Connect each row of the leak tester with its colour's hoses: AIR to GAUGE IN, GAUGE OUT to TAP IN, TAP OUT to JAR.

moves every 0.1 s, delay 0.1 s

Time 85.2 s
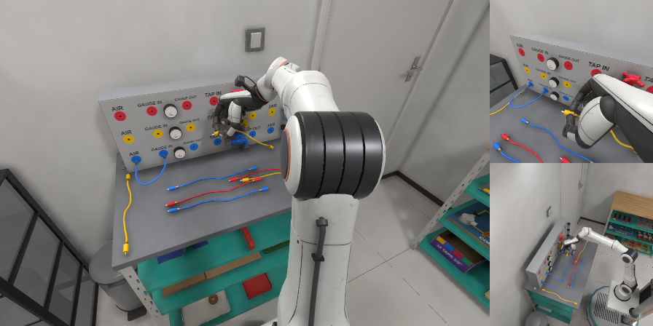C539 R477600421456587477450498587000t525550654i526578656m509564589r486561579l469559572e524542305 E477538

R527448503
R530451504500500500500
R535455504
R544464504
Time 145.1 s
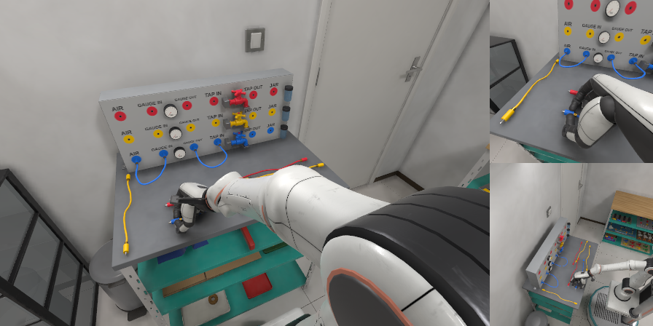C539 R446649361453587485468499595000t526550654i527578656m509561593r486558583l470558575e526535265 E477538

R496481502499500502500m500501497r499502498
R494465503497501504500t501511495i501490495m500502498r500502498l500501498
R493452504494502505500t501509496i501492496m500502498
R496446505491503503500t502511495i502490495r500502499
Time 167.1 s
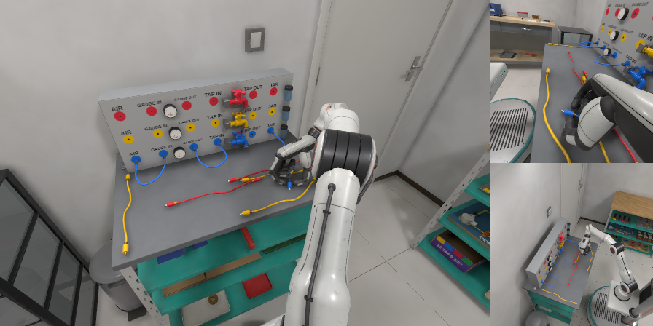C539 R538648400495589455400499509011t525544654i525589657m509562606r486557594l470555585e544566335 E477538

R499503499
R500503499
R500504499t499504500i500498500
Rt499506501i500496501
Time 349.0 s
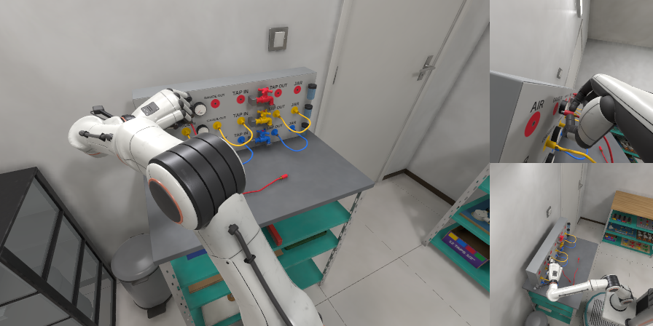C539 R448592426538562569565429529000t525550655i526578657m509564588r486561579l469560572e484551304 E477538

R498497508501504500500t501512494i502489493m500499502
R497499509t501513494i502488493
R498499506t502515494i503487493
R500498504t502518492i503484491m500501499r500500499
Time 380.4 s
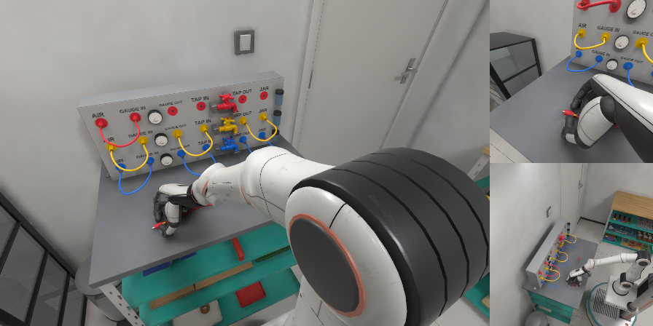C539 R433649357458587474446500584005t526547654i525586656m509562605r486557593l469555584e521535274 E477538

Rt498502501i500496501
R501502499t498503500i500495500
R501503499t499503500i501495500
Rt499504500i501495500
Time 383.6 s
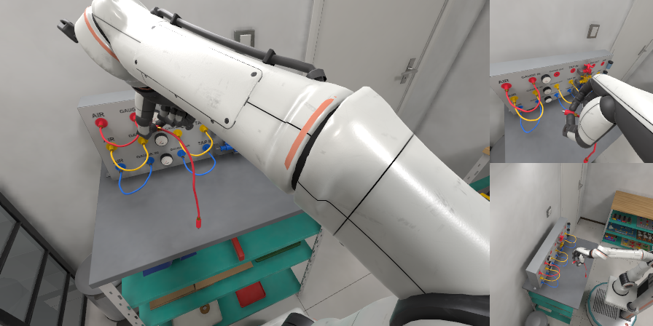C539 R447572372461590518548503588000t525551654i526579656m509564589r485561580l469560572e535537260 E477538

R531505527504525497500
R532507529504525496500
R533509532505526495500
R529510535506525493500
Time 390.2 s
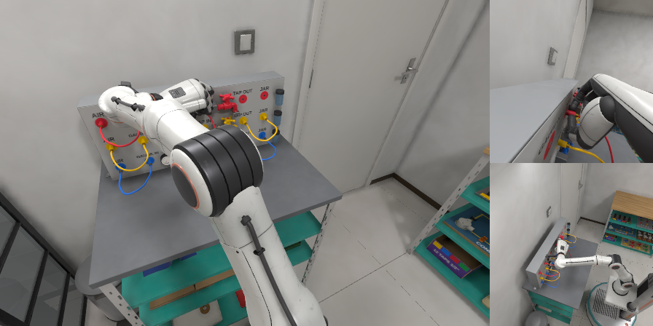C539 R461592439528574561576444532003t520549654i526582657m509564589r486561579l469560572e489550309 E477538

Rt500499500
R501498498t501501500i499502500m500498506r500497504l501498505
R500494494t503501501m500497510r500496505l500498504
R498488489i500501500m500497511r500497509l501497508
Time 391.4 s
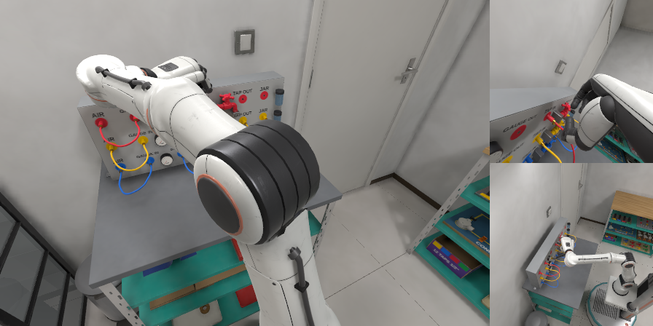C539 R460574423524583551549445567011t524543655i525590657m509562605r486557593l470556584e505539290 E477538

R510502490485473487500
R510503489486473488500
R512506488486472488500l501500501
R512509487487472487500
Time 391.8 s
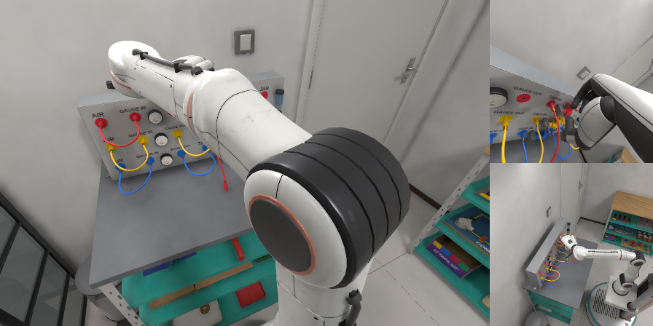C539 R464576418523588541506456590011t524543655i525590656m509562605r486557593l470556584e517535279 E477538

R511513486488472487500
R510515486490473488500
R510516487492474489500
R510517487493475490500
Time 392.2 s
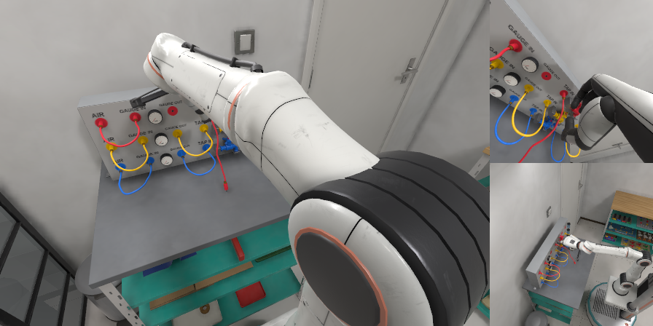C539 R468582412525589538462473589011t524543655i525590656m509562605r486557594l470556585e523535271 E477538

R509518487494476491500
R509519487495477491500
R509520487496478491500
R508521487496478491500
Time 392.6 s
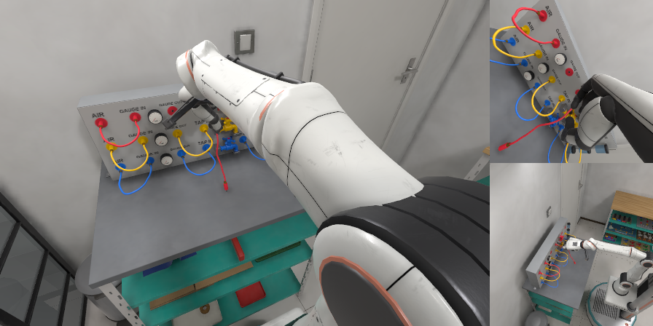C539 R471590406525588541431486571011t524543655i525590656m509562605r486557594l470556585e525535265 E477538

R508523487496478492500
R509523487497479492500
R509524487497479493500
R510525487497479494500
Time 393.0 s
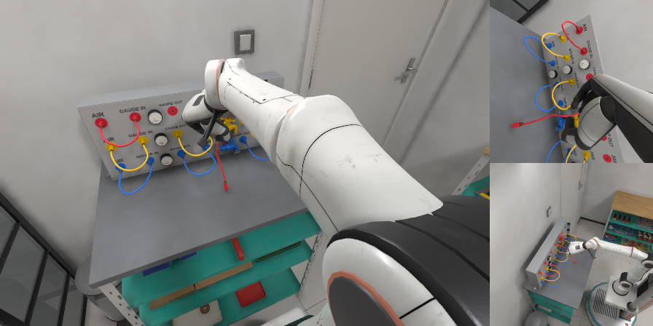C539 R475600401522586546411499546011t524543655i525590656m509562605r486557594l470556585e526535263 E477538

R511527487498478494500
R512528487499477494500
R513530487499476495500
R514531488500476495500
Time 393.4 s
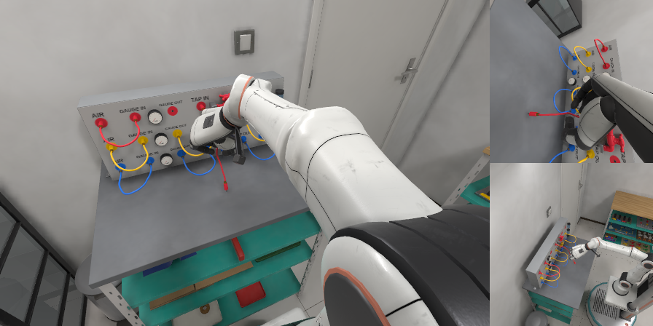C539 R479611396513584552401508513011t524543655i525590656m509562605r486557594l470556585e524535262 E477538

R514533488500476495500
R514533489500477496500
R512530491501479497500
R510526494501483498500
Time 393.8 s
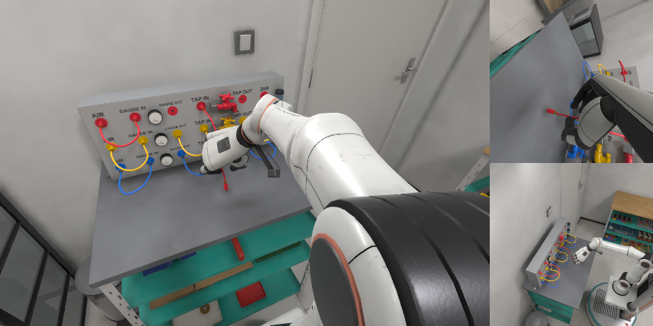C539 R484624391499582557403514479011t524543655i525590656m509562605r486557594l470556585e523535267 E477538

R507521498500488498500
R503516502499492499500
R501509503499496499500
R501504501
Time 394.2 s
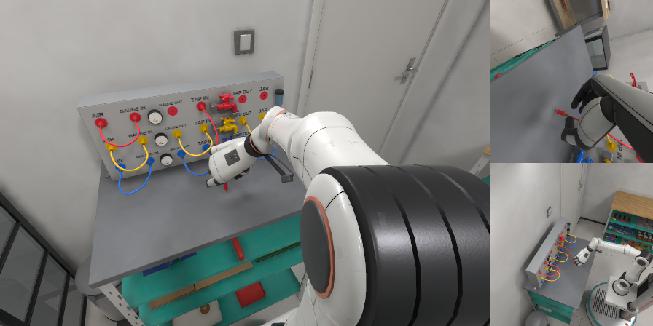C539 R485632391493582557407515466011t524543655i525590656m509562605r486557594l470556585e522535273 E477538

hold
hold
R500499500500500500500
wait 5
R500500499
hold
hold
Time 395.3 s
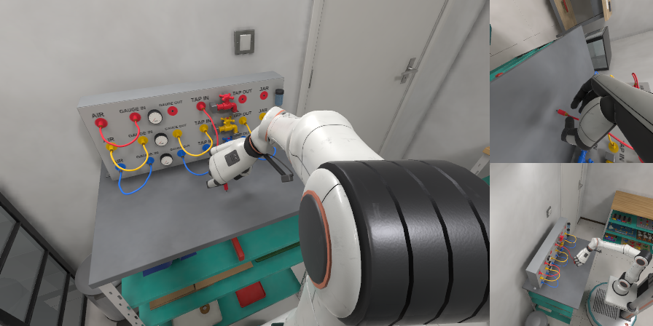C539 R485632391493582557407516466011t524543655i525590656m509562605r486557594l470556585e522535273 E477538

R495509502502507502500
R490518504505514503500
R488522503506516504500
R489519503506515504500
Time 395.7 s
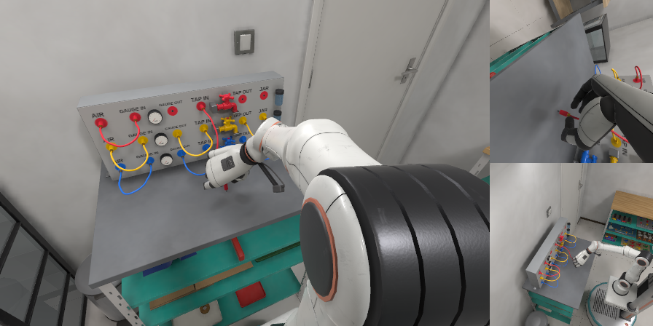C539 R482638393500579561403514482011t524543655i525590656m509562605r486557594l470556585e523535271 E477538

R494515505504509502500
R497510507502503501500
R499505507
R500502506
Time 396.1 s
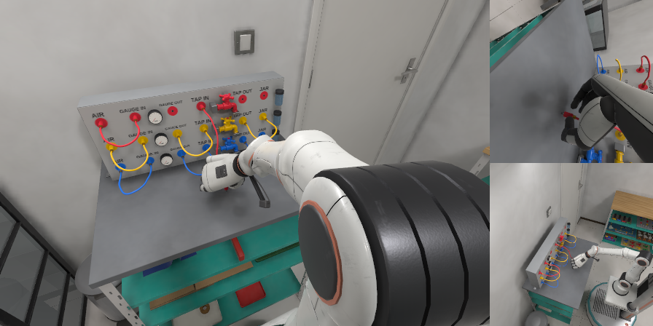C539 R480643396504577563401512491011t524543655i525590656m509562605r486557594l470556585e522535273 E477538

R501501505501500500500
R500501503
R500500501
hold
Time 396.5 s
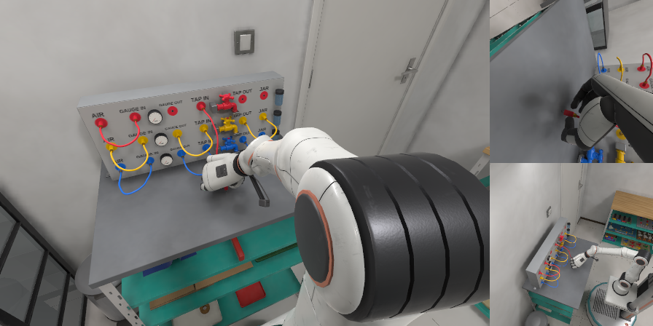C539 R480644398504577564401513491011t524543655i525590656m509562605r486557594l470556585e522535275 E477538

Rt500503500i500497500
Rt500505500i500495500
Ri501495500
Rt500503500i501495500
Rt500502500i501495500
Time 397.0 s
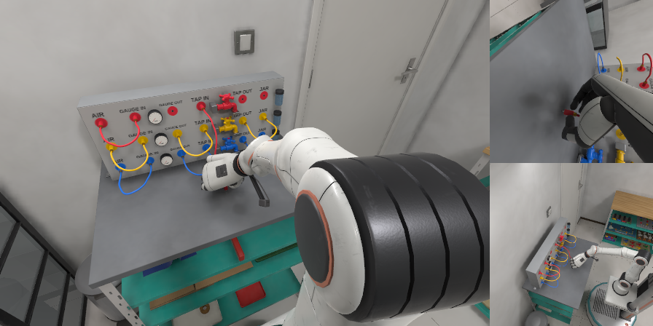C539 R480643398504577564401512491004t524548655i525585657m509562605r486557594l470556585e522535275 E477538

Rt500503500i500495500
Rt500503500i500495500
Rt500501499i500498499l500500499
Rt501506496i501493496m500500497r500501497l500500497
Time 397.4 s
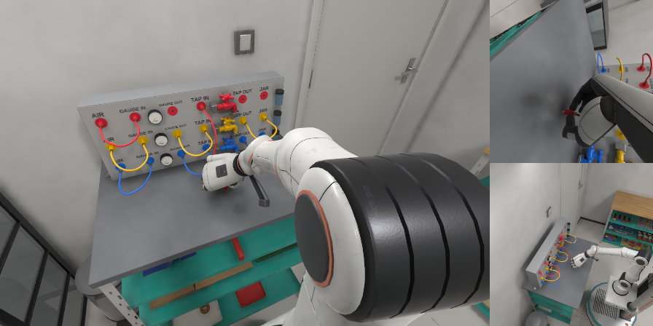C539 R480643398504577564401512491001t524549655i526581658m509562605r486557594l470556585e522535275 E477538

Rt502511494i502489493m500500495r500500496l501500496
Rt502512494i503488493r500500496l501501496
Rt501513495i502488494m500500495r500500496l501501496
Rm500500496r500500496l501501497
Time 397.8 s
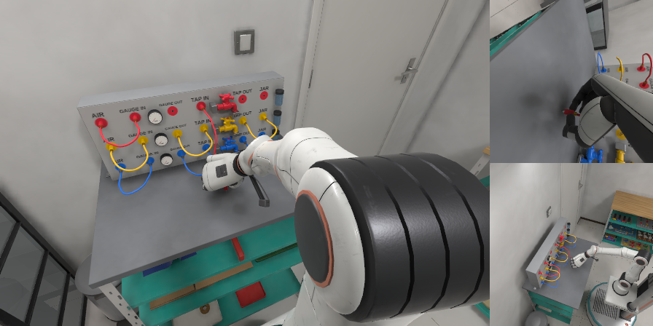C539 R480643398504577564401512491000t525551654i527580656m509562600r486557589l470556580e522535275 E477538

Rm500500496r500501496l500501497
Rm500500496r500501496l500501497
R500497499500500501500t502512494m500500496r499501496l500501497
R499485497498502503500m500500496r499501496l500501497
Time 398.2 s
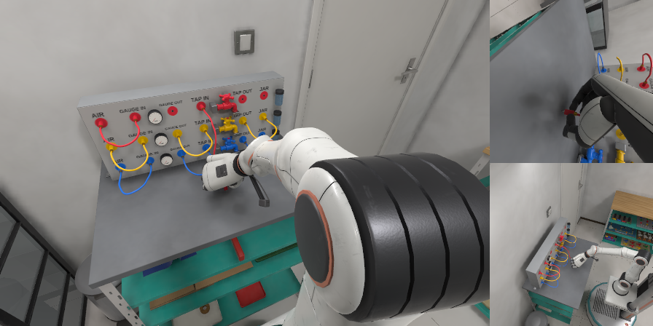C539 R480643398504577564401512491000t524551654i526580656m509562594r486558584l470558576e522535274 E477538

R498471493495504506500m500501496l500501497
R495458487491506509500
R494450481487508512500t502513495i503487494m500502498r500502498
R493447476483509513500
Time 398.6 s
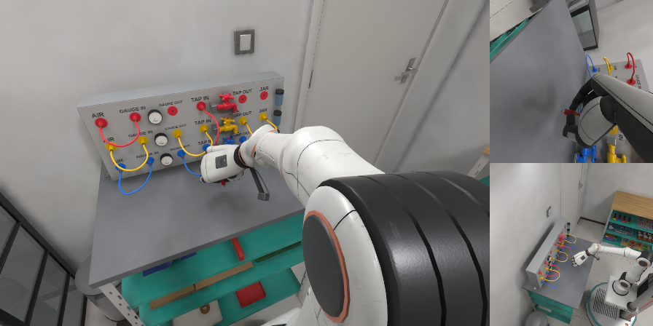C539 R478630393499583556400501497000t524551654i526580656m509563590r486558581l469559573e523535265 E477538

R493449474480510513500
R491453474479510512500
R490457475478509511500
R487460479477508510500
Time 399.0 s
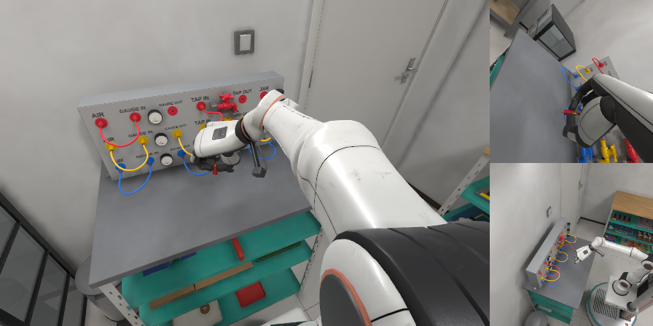C539 R474609381489594532402484514000t524551655i528579656m509564589r486560580l469559573e524536259 E477538

R484463483476508509500
R480467486476508508500
R477471490477509507500
R473475495479512506500
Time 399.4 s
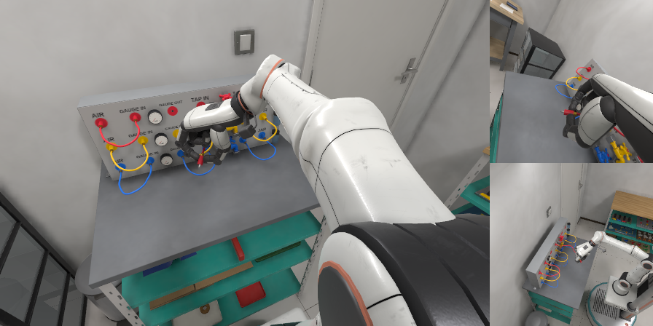C539 R465594372479598501408480532000t524551655i528579656m509564589r486560580l469559573e523535264 E477538

R469480499481515505500
R468486504486519504500
R470493508491522503500
R474496510495524503500
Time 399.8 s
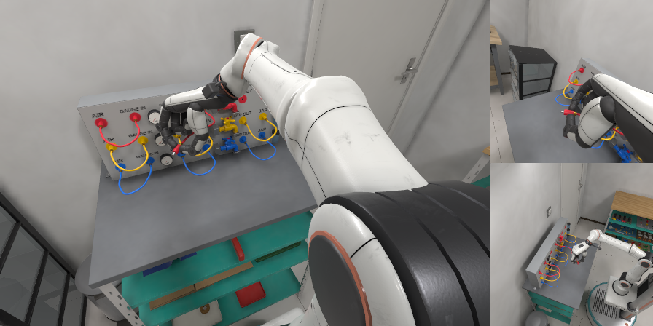C539 R452587372471594482420486558000t524551655i528579656m509564589r486560580l469559573e524535267 E477538

R479498511497525503500
R483499513499525503500
R486499514500525503500
R490500514500523502500
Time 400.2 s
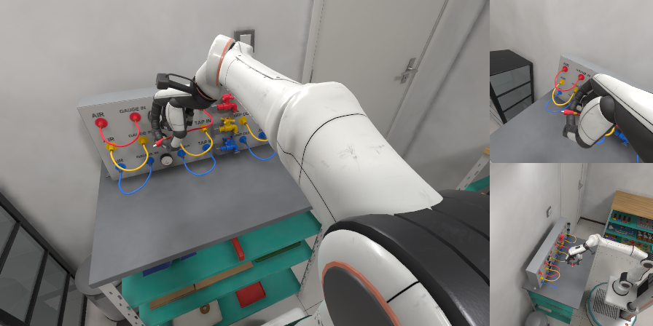C539 R442586377463592488446489584000t524551655i528579656m509564589r486560580l469559573e526535263 E477538

R492500515500521502500
R494500517500520502500
R494500518500520501500
R494499519500519501500
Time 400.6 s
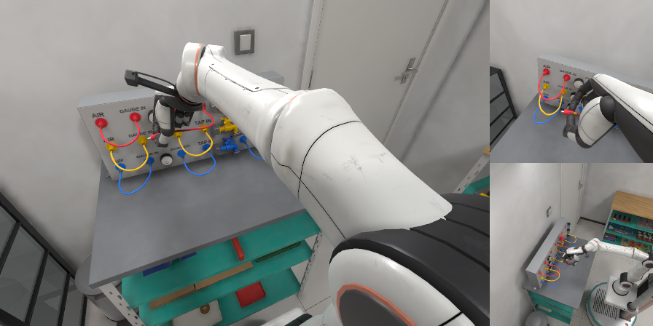C539 R438586385458591498475490596000t524551655i528579656m509564589r486560580l469559573e527535264 E477538

R494499520500519501500
R495499522499520501500
R496498523499522501500
R497499523498523502500
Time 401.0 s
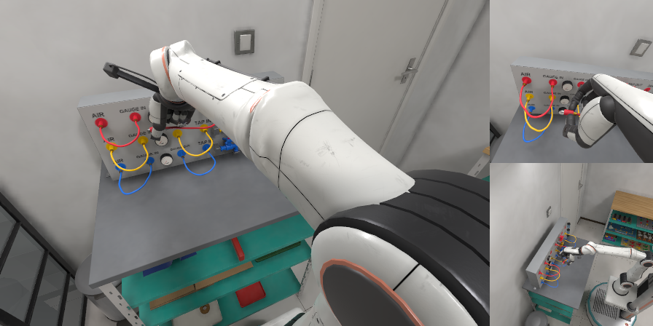C539 R435586394458590508504493600000t524551655i528579656m509564589r486560580l469559573e523535271 E477538

R498499522498524503500
R500501520496525504500
R502503518495525505500
R504505516494524505500
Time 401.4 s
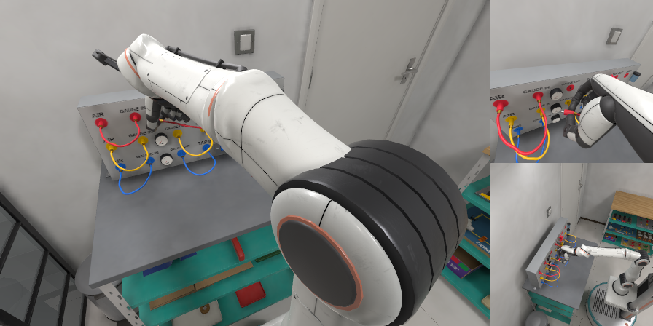C539 R434586404458589519539499592000t524551655i528579656m509564589r486560580l469559573e516535279 E477538

R506506515493523506500
R507506515492522508500
R508506515491521510500
R508506516490520512500
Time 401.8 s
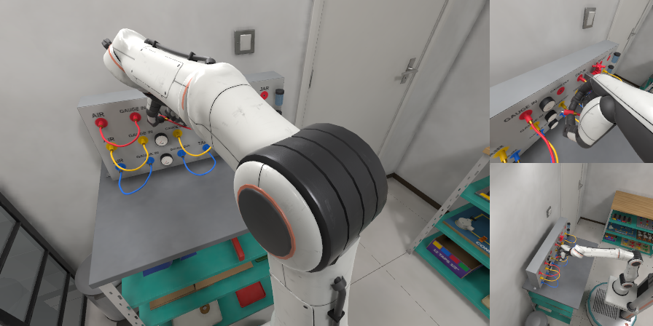C539 R436589411455586524567515573000t524551655i528579656m509564589r486560580l469559573e510538288 E477538

R508505517490518513500
R507505516491516513500
R506505515492514513500
R505504512493512512500
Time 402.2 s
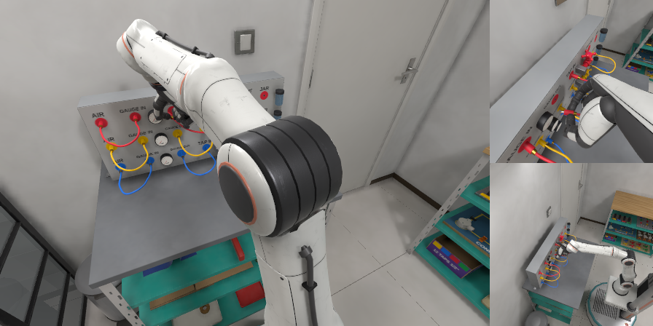C539 R438591418446580525579538549000t524551655i528579656m509564589r486560580l469559573e506540297 E477538

R505502509495509510500
R504501505496506507500
R503501503497504505500
hold
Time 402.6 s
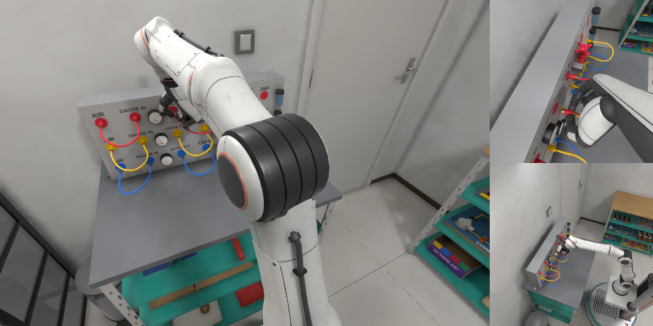C539 R439592422439575526578552535000t524551655i528579656m509564589r486560580l469559573e506542300 E477538

R501499500500501501500
R501498499
hold
hold
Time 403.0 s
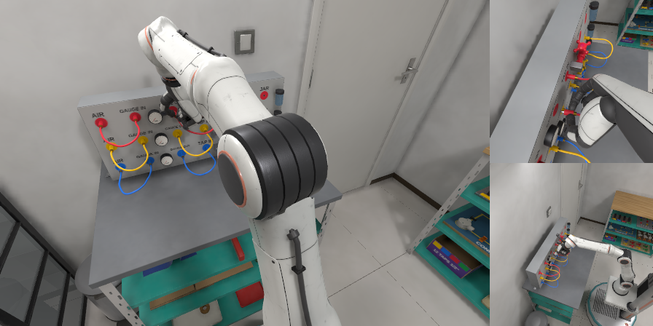C539 R439592422438574526578553534000t524551655i528579656m509564589r486560580l469559573e506542300 E477538

hold
hold
hold
R501499499
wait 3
R499498501496506498500t503521490i502481489m500500501r499501500
R496497504493511497500t504526485i503476484
R495499505495508498500t505527485i504475484
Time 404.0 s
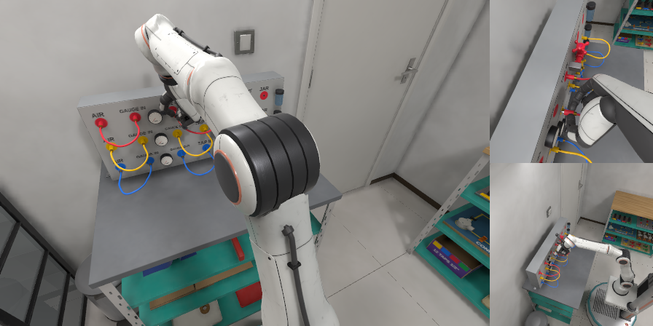C539 R438592423442577527581553525000t523552654i527579656m509564590r485560580l469559573e502544305 E477538

R498500503m500500499
R500498502
R500498502r500501499
R500500503
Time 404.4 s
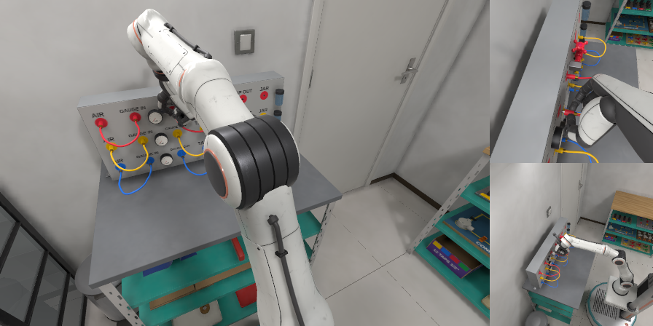C539 R437592425443577528582553522000t523552654i526579656m509564589r485561580l469559573e500546308 E477538

R500500503
R500499502500501500500
R501498501500502500500
R499498501500503500500
